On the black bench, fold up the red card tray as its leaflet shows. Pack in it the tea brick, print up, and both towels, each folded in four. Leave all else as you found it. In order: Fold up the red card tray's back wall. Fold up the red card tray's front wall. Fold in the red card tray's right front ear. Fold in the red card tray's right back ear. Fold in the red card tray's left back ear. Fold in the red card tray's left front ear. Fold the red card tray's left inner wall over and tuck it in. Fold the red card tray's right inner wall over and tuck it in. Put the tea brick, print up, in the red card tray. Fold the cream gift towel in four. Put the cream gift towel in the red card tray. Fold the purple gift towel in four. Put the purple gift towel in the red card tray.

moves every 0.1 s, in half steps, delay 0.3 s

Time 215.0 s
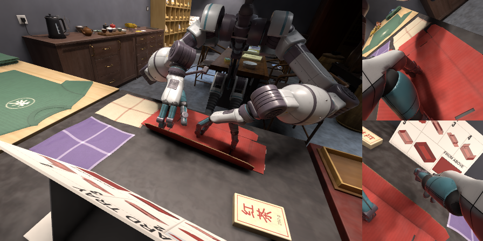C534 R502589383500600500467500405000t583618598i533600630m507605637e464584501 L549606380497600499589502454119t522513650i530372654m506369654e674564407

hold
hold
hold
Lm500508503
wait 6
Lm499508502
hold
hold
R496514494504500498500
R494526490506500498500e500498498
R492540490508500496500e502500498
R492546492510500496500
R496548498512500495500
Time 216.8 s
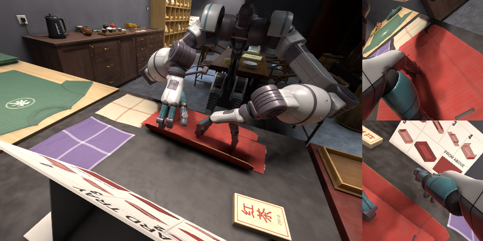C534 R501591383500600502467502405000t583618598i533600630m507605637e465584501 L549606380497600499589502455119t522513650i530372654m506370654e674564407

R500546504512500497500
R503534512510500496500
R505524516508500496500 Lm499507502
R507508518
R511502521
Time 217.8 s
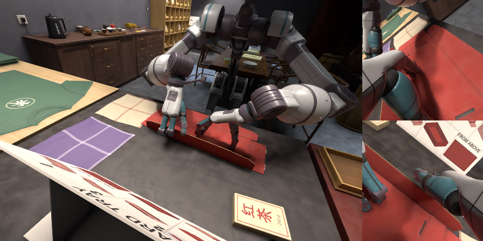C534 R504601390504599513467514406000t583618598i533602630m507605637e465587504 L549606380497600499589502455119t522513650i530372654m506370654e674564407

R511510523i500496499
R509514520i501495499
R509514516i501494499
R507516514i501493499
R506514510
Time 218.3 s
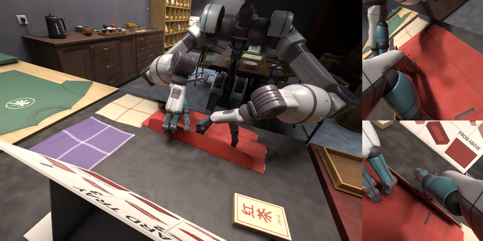C534 R507602396504599513467513406000t583618598i533603630m507606637e465589508 L549606380497600499589502454119t522513650i530372654m506370654e674564407

R504512506i500495499m500498500
Rm501497500
Ri499495499m501496500
Rm501495500
Ri499495500
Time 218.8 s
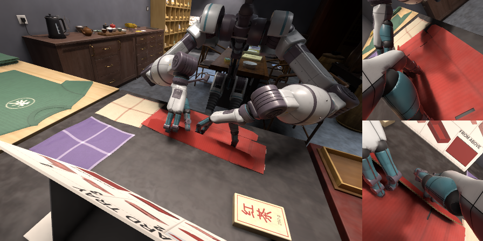C534 R508602397504599512467513406000t583618598i534601629m507608637e465590509 L549606380497600499589502454119t522513650i530372654m506370654e674564407

Rm500494500
hold
Rm500494500
Ri500497500m500494499
Ri500497501m500493499
hold
Ri501498501
Rm501494500
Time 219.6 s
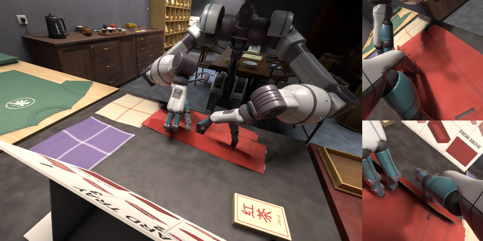C534 R508602397504599512467513406000t583618598i533599629m507606637e465590509 L549606380497600499589502454119t522513650i530372654m506370654e674564407

hold
Ri500499500
R502512500
Lm499507503
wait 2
Ri500500501
hold
Ri500501500m500495500
hold
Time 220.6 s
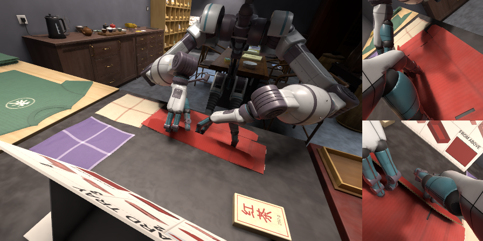C534 R508602397504599512467513406000t583618598i533600630m507605637e465590509 L549606380497600499589503454119t522513650i530372654m506370655e674564407

hold
Lm498507502
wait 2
R498506494m500495501
R493502486
R487496475e497486482 Lm498507501
R482492465
R478494459
R478494457m501500500
R484492467498500500500m500503500
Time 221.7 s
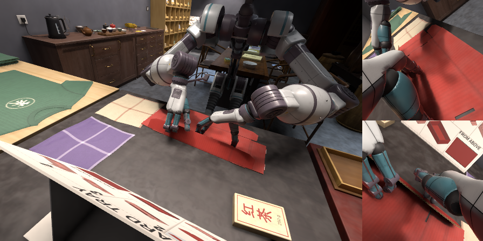C534 R506601395504599513468514406000t583618598i533600630m507601637e464587506 L549606380497600499589502454119t522513650i530372654m506369654e674564407

R491486480494500502500m500504500
R496478492490500504500
R498470498486500505500m500502500 Lm499508503
R498466500486500505500
R500466500490500504500
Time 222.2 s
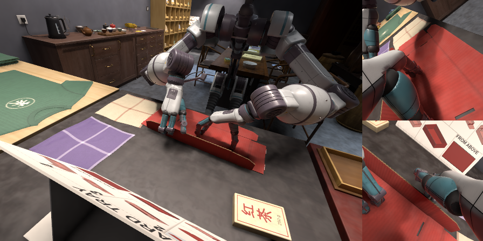C534 R503598388504599511468512406000t583618598i533600630m507604638e465585503 L549606380497600499589502454119t522513650i530372654m506369654e674564407

R500470498492500502500
R500478496494500502500
R498492496
hold
hold
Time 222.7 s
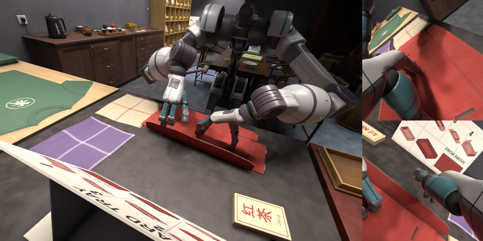C534 R503588388500600501467501405000t583618598i533600630m507605638e463584504 L549606380497600499589502454119t522513650i530372654m506369654e674564407

hold
Rt502498501i500501502
Rt513477515i497506512m500489497
Rt509439539i494517522m500470486
Rt477405551i492524519m501458469
Rt435396538i492519509m501463463 Lm498508503
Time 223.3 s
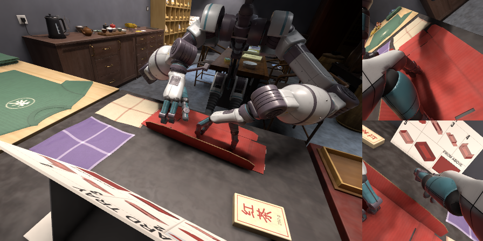C534 R503587388500600500467500405000t585616599i533601631m507604638e463584504 L549606380497600499589502454119t522513650i530372654m506369654e674564407

Rt438427517m502480473
Rt460462500i497502500m501493487 L502536498
Rt487485497i499501500m500498494
Rt489494498
hold
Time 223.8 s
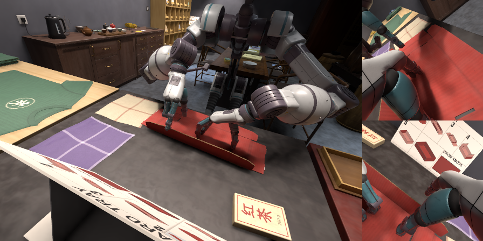C534 R503587388500600500467500405077t535495655i523629653m508555597e463584504 L549606380497600499589503454119t522513650i530372654m506370655e674564407

Lm498508502
hold
hold
hold
hold
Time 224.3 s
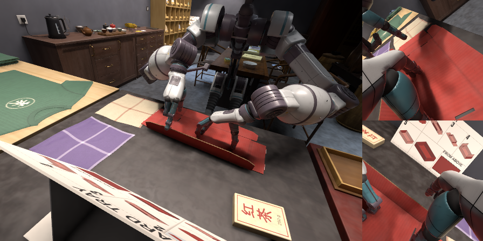C534 R503587388500600500467500405085t521486652i522628653m508554593e463584504 L549606380497600499589503454119t522513650i530372654m506370655e674564407

hold
hold
Lm498508501
hold
hold
hold
hold
hold
Lm499508503
hold
Lm499509503
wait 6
R506500502498500500500t500502501i499498501
R515496511496500502500t500505501i499494501
R523492519494500502500t500508501i499491501 Lm498509503
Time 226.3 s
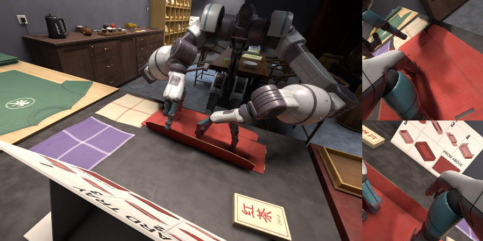C534 R503587388500600500467500405085t521486652i522628653m508554593e463584504 L549606380497600499589502454119t522513650i530372654m506369654e674564407

R527490523494500504500t500511501i500490501e495502512
R531492528494500504500t500512501i500490500
R531494530492500504500i500490500
R529496529492500502500i500490500 Lm498509502
R527498527492500502500t500501498i500490496
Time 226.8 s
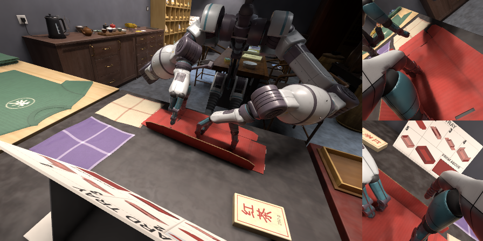C534 R509585393498600495467494406066t521498655i521615655m508554593e462585507 L549606380497600499589503454119t522513650i530372654m506370655e674564407

R527500527494500502500t500504499i501490490
R527502529494500502500t500508499i502490485
R525502529492500502500t500509498i503491485
R523504529492500504500t501510492i502497492
R521508531494500504500t502511485i501497496e495508522
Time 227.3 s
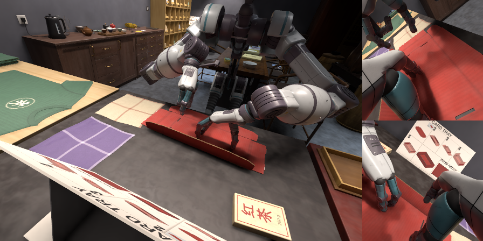C534 R516583401496599487468486406048t521507653i523597645m508554593e463589511 L549606380497600499589502454119t522513650i530372654m506370655e674564407

R520510533496500502500t502510483e495506522
R520512535496500502500t501504491
R522516535494500502500t500503494
R520520535494500502500t499500502i500498500
R518522535494500502500t500504501i501495498m500500497
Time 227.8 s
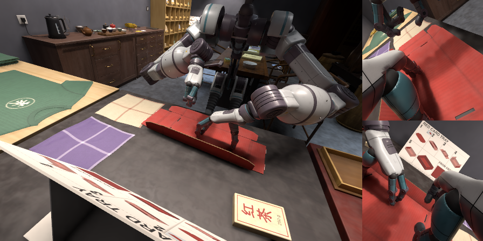C534 R522584410493598480468479408029t524523636i525591635m508554593e462591517 L549606380497600499589502454119t523513650i530372654m506370655e674564407

R518526535496500502500t501501498i500501500m501500500
R518528533496500502500m500500501
R517528529494500502500t500500497e498510536
R513530527494500502500
R511530523494500504500 Lm499509501
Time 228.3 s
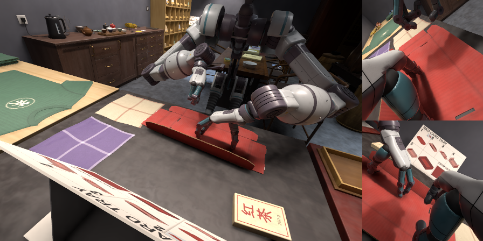C534 R527589420491596475468473409027t524525634i525590635m509554593e463596526 L549606380497600499589502454119t522513650i530372654m506370655e674564407

R509534518496500502500
R509536514
R507540512498500500500
R506540510498500502500
R504540508498500502500 Lm498509503
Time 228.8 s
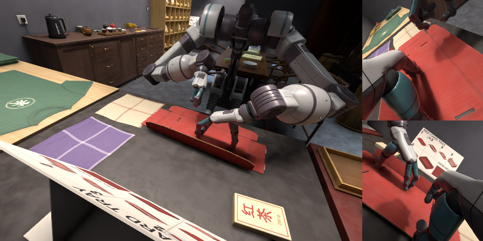C534 R530596426490595470469468410027t524526633i525591635m508554593e463599535 L549606380497600499589502454119t522513650i530372654m506370654e674564407

R502534504498500500500
R502526500498500500500
R500516498e496498508
Re496496502
R496502496 Lm499509503
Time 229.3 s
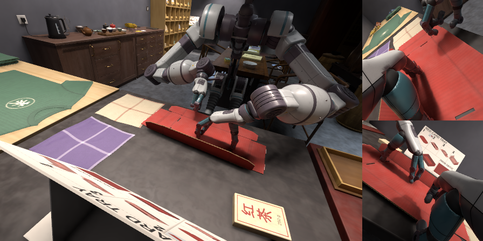C534 R532604429489594468469466411027t524526633i525591635m508554593e464601543 L549606380497600499589502454119t522513650i530372654m506370654e674564407

hold
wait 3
R500502496
hold
hold
hold
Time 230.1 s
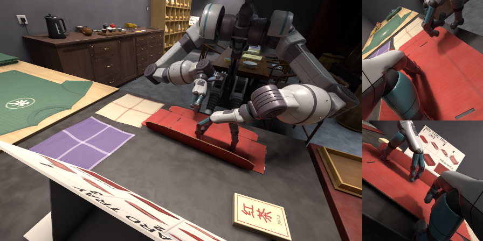C534 R531604429489594468469466411027t524526633i525591635m508554593e464601543 L549606380497600499589502454119t522513650i530372654m506370655e674564407

hold
R498506496
R498508496
R498510496
R498508496
R498510496
R498510496 Lm498509502
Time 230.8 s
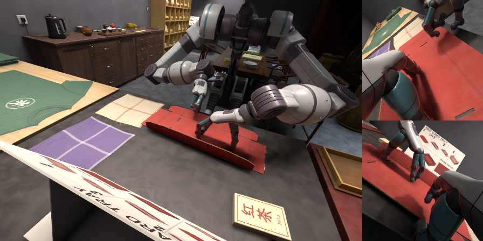C534 R532605429489594468469466411027t524526633i525591635m508554593e464601543 L549606380497600499589502454119t522513650i530372654m506370655e674564407

R498510496
R498508496
R498510496
R498510496
R498510496
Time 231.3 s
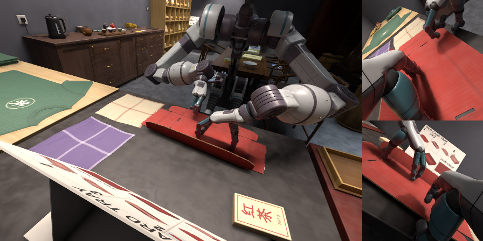C534 R532606429489594468469466411027t524526633i525591635m508554593e464601544 L549606380497600499589502454119t522513650i530372654m506370654e674564407

R498510496
R498502496
Rt500499501
Lm499509502
hold
hold
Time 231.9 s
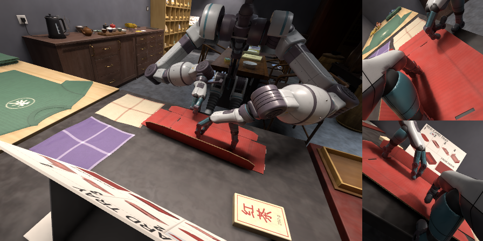C534 R532607429489594468469466411027t524526633i525591635m508554593e464601544 L549606380497600499589502454119t522513650i530372654m506370654e674564407

Rt501500500
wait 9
Rt500500499
hold
hold
hold
hold
R498504494t500499501
R498504492
R496502490
R494502490
R494504490 Lm499509503
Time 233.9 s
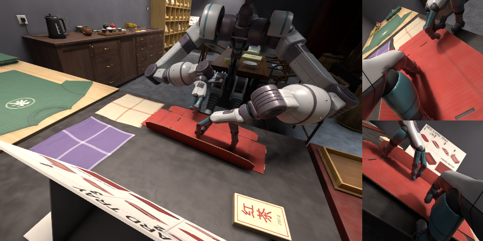C534 R531607428489594468469466411028t524525633i525591635m508554593e464601544 L549606380497600499589502454119t522513650i530372654m506370654e674564407

R494504490
R494504490t499501500
R494504490
R494504490
R494504490
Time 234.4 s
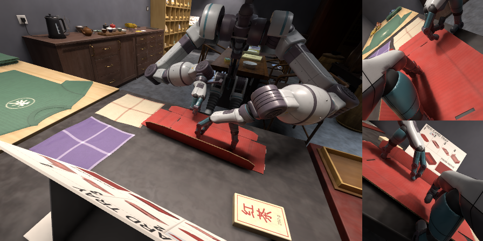C534 R531607427489594468469466411028t524525634i525591635m508554593e464601543 L549606380497600499589502454119t522513650i530372654m506370655e674564407

R494504490
R494504490t500501500 Lm499509502
R495504488
R498504496
Rt501501499 Lm499509502
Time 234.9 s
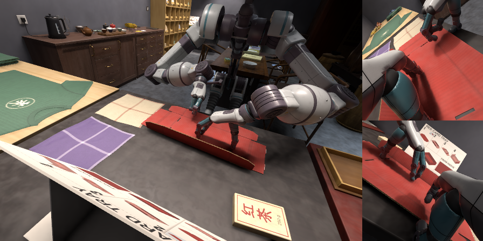C534 R530607426489594468469466411028t524525634i525591635m508554593e464601543 L549606380497600499589502454119t522513650i530372654m506370655e674564407

hold
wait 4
R498500494
R496496492
R496492490
R496490490
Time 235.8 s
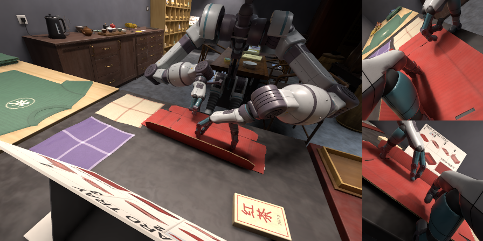C534 R530607426489594468469466411027t524526633i525591635m508554593e464601543 L549606380497600499589502454119t523513650i530372654m506370655e674564407

R495488488
R493486488t499500500
R493486486 Lm499509501
R493486484t499501500
R491488482
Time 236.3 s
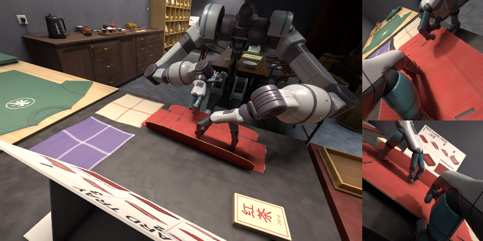C534 R529604424489594468469466411027t525525633i525591635m508554593e464600541 L549606380497600499589502454119t523513650i530372654m506370655e674564407

R489488479 Lm499509502
R489492477t500502499
R489496477t500503499 Lm500509503
R493500482t500503498 Lm501509503
hold
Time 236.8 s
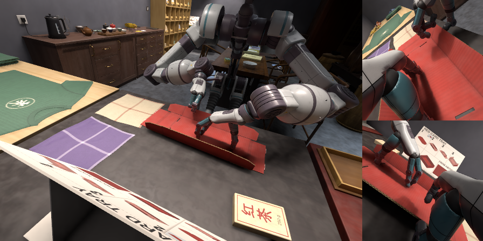C534 R528600422489594468469466411028t524524634i525591635m508554593e464600538 L549606380497600499589502455119t523513650i530372654m504370654e674564407

L504538500m502509503
hold
Rt501502500 Lm502509503
hold
Rt502502500 Lm503509502
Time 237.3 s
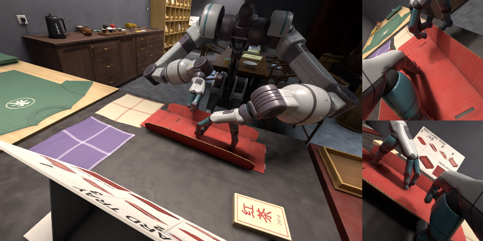C534 R527599420489594468469466411027t523526633i525591635m508554593e464599537 L549606380497600499589502455119t523513650i530372654m504370654e674564407

Lt502496501
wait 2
R495502488 L504538500
R491500484500498500500e490490494
R487498477e486486493 Lm503508503
R483498475500496498500t500502500e490484494
R483500471504498498500e494490490
R483504469506498498500t499502500e497492484
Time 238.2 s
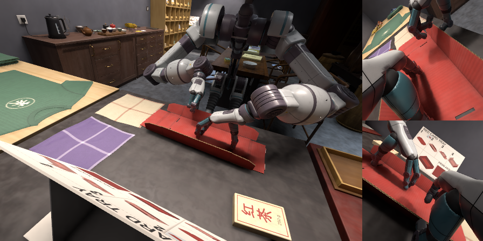C534 R526599419489594467470465411027t525525633i525591635m508554593e462598536 L549606380497600499590502456119t523513651i530372654m505370654e674564407

R484504467506500498500e497492478
R484504467506500498500t498502500
R483506469508500496500 Lm503509502
R483510469510500496500
R483512469510500496500t498503499
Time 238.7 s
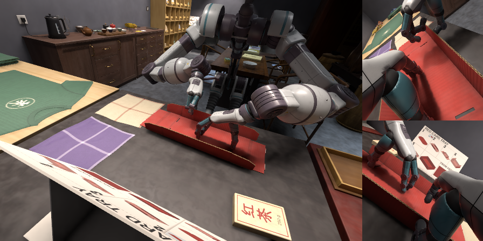C534 R523598413491595471471469409028t526525634i525591635m508554593e461596532 L549606380497600499590502456119t523513651i530372654m506369655e674564407

R483514469510500496500t497503499
R483514469508500496500
R485514471508500498500
R487516473506500498500t498503499
R489518477506500498500t498503499 Lt501496501m502509502
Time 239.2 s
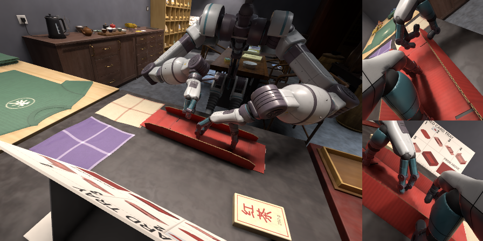C534 R521600408493597478470477407028t525525634i525591635m508554593e462595526 L549606380497600499590502456119t523513651i530372654m506370655e674564407

R489516479504500498500 Lm502509501
R489516481t499503499
R491516484502500500500
Lm504508502
Rt500503500
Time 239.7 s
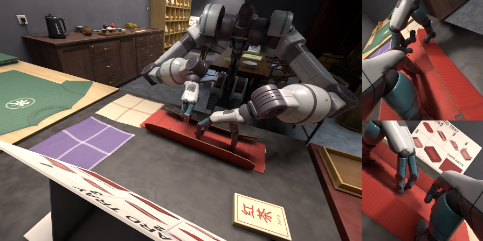C534 R519602405495598483470482406027t523525633i525591635m508554593e463594523 L549606380497600499590502456119t522513651i530372654m504370654e674564407

hold
Lm505508503
Rt501503500
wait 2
Lm505507502
Rt501503501
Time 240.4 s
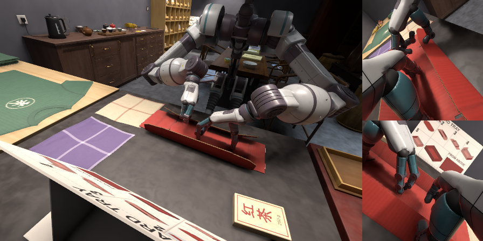C534 R519602404495599484470483406027t523525633i525591635m508554593e463594523 L549606379497600498590502457119t523513651i530372654m505370654e675564407

hold
Rt502503501 Lm506507502
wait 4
Lt501496501
Rt502504501 Lm503507502
hold
R498512494498500500500
R502506502496500500500t502505500 Lm502506502
R507500512496500502500
R515494525494500502500e493500518
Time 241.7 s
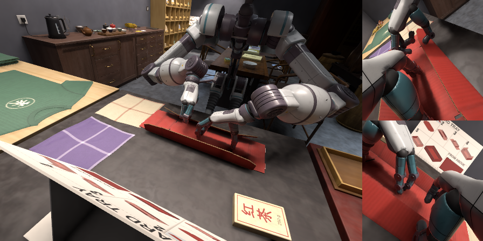C534 R519602404495599484470483406028t524525633i525591635m508554593e463594523 L549606380497600499590502457119t522513651i530372654m507370654e675564407

R520492535494500502500 Lm501506502
R522492541494500502500t501500501
R518492539496500502500
R512488537t500499500 Lm501506502
R503478530500496500500t499497500 Lm500505502
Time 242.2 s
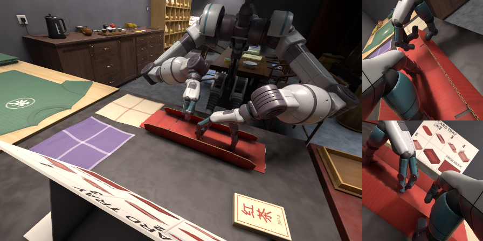C534 R522599410494598479471478407024t525529633i525591635m508554593e461595528 L549606380497600499590502456119t523513651i530372654m507370654e674564407

R493468528502494500500
R485464525504492500500t499498500
R481468523504492498500e467466516
R477472519504490498500e465462524
R473476517504490498500
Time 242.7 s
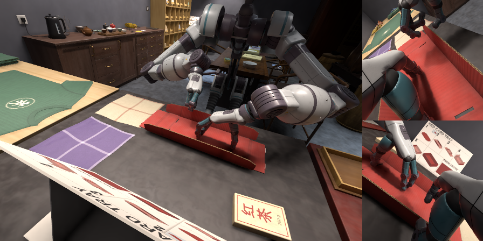C534 R523593419493597477473476407026t525526634i525591635m508554593e458592532 L549606380497600499590502456119t523513651i530372654m507370654e674564407

R473482515504490498500 Lm500505503
R478490509 Lt500496501
R484496503502496500500 Lm500504502
R492500498 L502540500
R496502496
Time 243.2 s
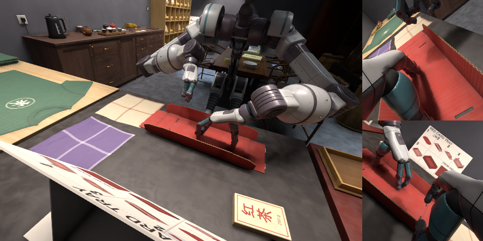C534 R518586425496598479481479404027t525526634i525591635m508554593e451584538 L549606380497600499590502456119t523513651i530372654m506370655e675564407

L502538500
hold
R498504496
Rt503501501i500503501 Lm500503502
Rt529517503i499521508m500502517
Rt553541495i502549506m498531552
Rt557564478i505572488m497594555
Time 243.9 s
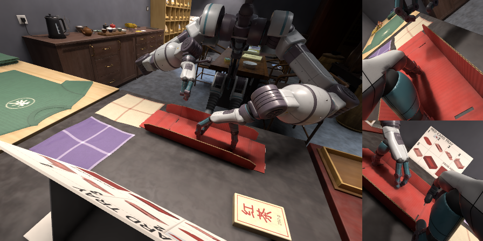C534 R516585425496598480482479404027t525526634i525592635m508554593e450583539 L549606380497600499590502456119t522513651i530372654m506370655e674564407

Rt530574462i509556481m499629512
Rt496566459i510529484m501601478 Lm500502501
Ri508510491
Rt485516491i504503498m500504496
Rt495494507i495480518m499473519
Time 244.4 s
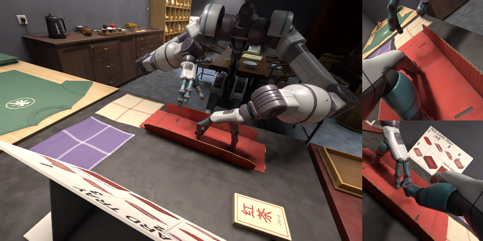C534 R516585425496598480482479404037t585620594i534671626m506684632e450583539 L549606380497600499590502456119t522513651i530372654m506370655e674564407

Rt494475516i489439534m499416524
Rt484459516i490403529m501382483
Rt468448506i496412510m503404447
Rt464453495m502455448
Rt474468495i502479496
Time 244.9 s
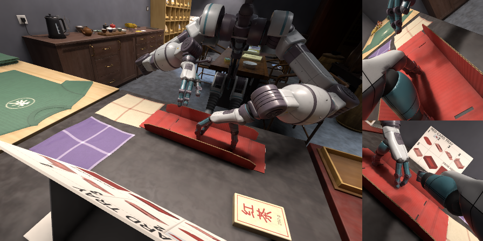C534 R516585425496598480482479404000t568604607i525615657m506599650e450583539 L549606380497600499590502456119t522513651i530372654m506370654e674564407

Rt485484494i501493498m501497491
Rt495498496m500499494 Lm499502502
Rt498499498i500495498
Rt498499498i500498499
Rt498499498 Lm500501502
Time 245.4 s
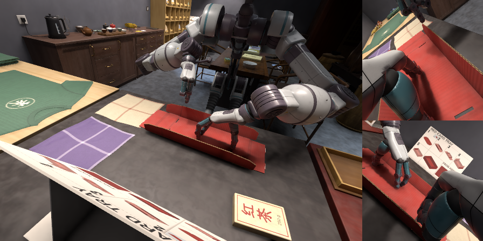C534 R516585425496598480482479404000t532556602i526560654m508554594e450583539 L549606380497600499590502456119t522513651i530372654m506370654e674564407

Ri500499500
Rt500500499i500498500
Ri500499500
Ri500501500
hold
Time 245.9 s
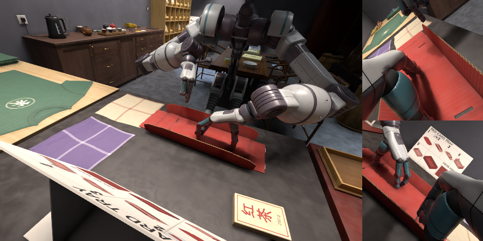C534 R516585425496598480482479404000t530555600i526559653m508554593e450583539 L549606380497600499590502456119t522512651i530372654m506370654e674564407

hold
Ri500501500
hold
hold
hold
hold
Lm500500502
hold
hold
hold
Lm500500501
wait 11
Lm499500501
hold
hold
R488504503
R475504517502500498500
R458506532506498498500 Lm500500501
R448508540508498498500
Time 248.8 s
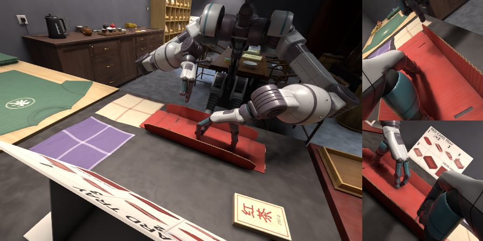C534 R516585426496598480482479404000t530554600i526560654m508554593e450583540 L549606380497600499590502455119t522512651i530372654m506370654e674564407

R448512540508498498500
R454514532508498498500
R469520521508498498500
R482526507506498498500e491480526
R492540500504500498500
